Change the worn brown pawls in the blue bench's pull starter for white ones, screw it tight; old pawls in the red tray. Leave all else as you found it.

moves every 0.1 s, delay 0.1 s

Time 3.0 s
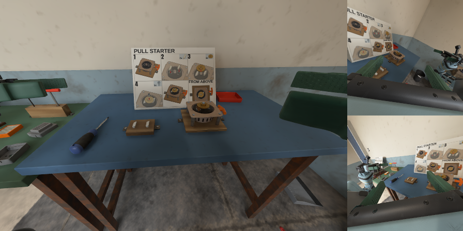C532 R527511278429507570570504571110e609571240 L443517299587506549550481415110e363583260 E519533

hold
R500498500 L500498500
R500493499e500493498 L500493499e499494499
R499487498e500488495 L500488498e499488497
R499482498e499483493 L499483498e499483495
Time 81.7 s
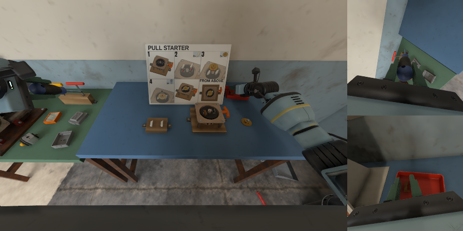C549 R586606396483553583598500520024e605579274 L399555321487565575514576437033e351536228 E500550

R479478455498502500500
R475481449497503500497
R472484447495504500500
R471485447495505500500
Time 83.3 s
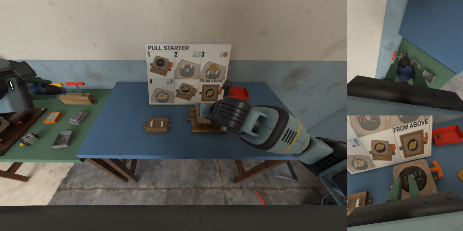C549 R534593337501568573600499499018e603580275 L399556321487565575514576437033e351536228 E500550

R500500500
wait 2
R500501500
R500502500
R500504499
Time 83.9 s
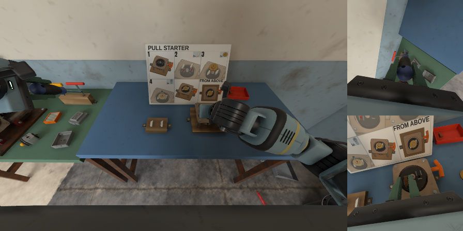C549 R533594338501568573600500499018e603580275 L399556321487565575514576437033e351536228 E500550

R500506499
R500507500
R500507500
R500507500
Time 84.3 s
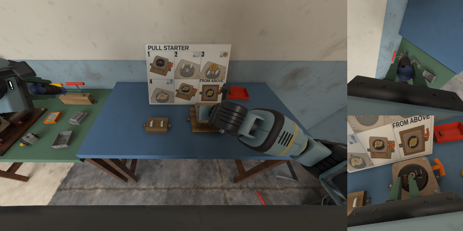C549 R533596338501568573600500499018e603581274 L399556321487565575514576437033e351536228 E500550

R500507500
R500505500
R500503500
R500502500
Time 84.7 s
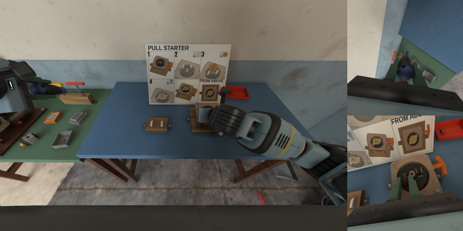C549 R533599338501568573600500499018e603582273 L399556321487565575514576437033e351536228 E500550

hold
hold
R500500500500500500482
hold
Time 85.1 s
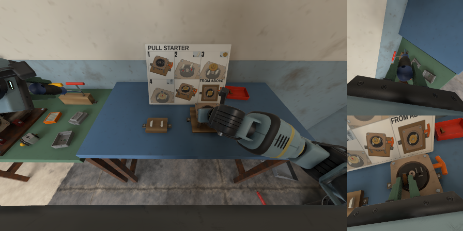C549 R533600338501568573600500499018e603583273 L399556321487565575514576437033e351536228 E500550

hold
hold
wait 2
R500498499
R500495500
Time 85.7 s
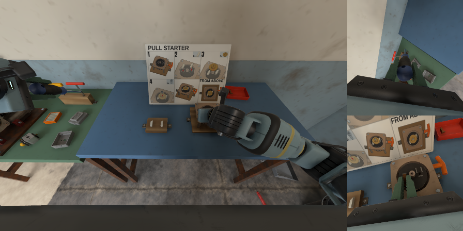C549 R533600338501568573600500499009e603583273 L399556321487565575514576437033e351536228 E500550

R502487501
R505478504
R513466511
R522458517500501500500
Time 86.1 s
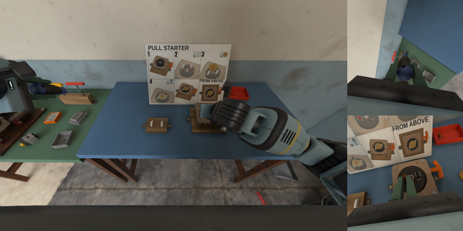C549 R535592339500568573600500500009e603580274 L399556321487565575514576437033e351536228 E500550

R532456524502503500500
R539461529503504499500
R544470534503504499500
R547479537504504500500e518483492
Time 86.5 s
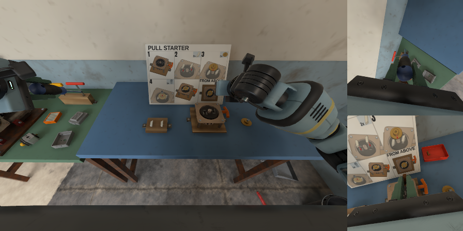C549 R549575350504566575600499495009e608571276 L399556321487565575514576437033e351536228 E500550

R549489539504504500500
R549496539505504499500
R548504539505504499500
R548512539505504499500
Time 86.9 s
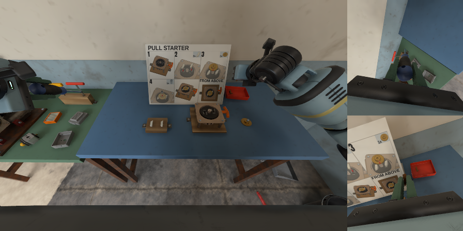C549 R570571366509561578599499489009e615566273 L399556321487565575514576437033e351536228 E500550

R547520538504504499500
R543528536504504499500
R537537532505504500500
R530546527504503500500
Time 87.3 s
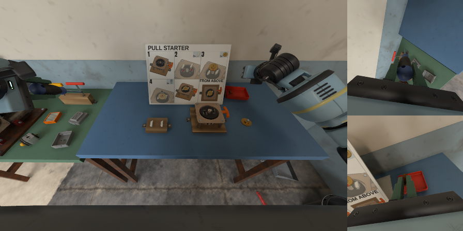C549 R590580382514557581599499483009e615567271 L399556321487565575514576437033e351536228 E500550

R521548518503502500500
R512546510
R504535504e495510498
R501522501
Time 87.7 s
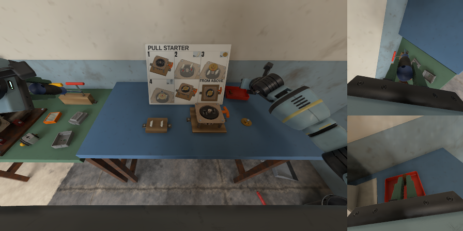C549 R598599389516554582598500480009e612574271 L399556321487565575514576437033e351536228 E500550

R499510500
hold
hold
hold
R501508500
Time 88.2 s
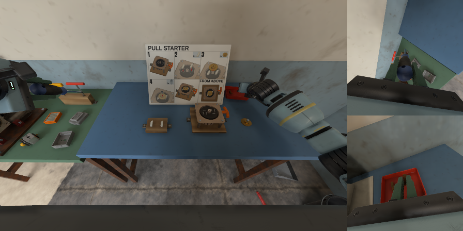C549 R598603390516554583598500480009e611576271 L399556321487565575514576437033e351536228 E500550

R501515500
R500518499
R500515500
R501512500
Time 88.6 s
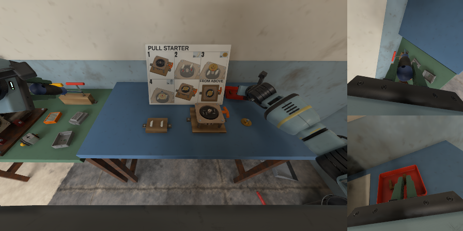C549 R598608390516554583598500481009e610578270 L399556321487565575514576437033e351536228 E500550

R500511500
R499508500
R500504500
R500503500
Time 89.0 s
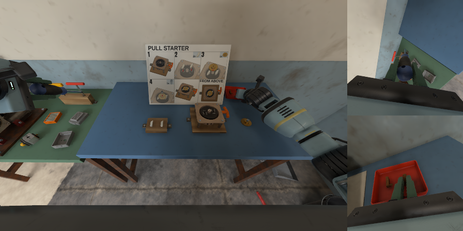C549 R598612390516554583598500480009e609580270 L399556321487565575514576437033e351536228 E500550

hold
hold
R500503500499500500515
hold
